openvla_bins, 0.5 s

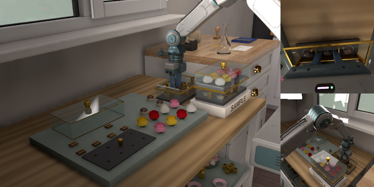R 162 -32 1331, 3 94 35, 62 -29 73, 37. Base. Camera 480, -4 -94 -35

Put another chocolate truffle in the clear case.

104 87 88 127 129 126 112 128 128 128
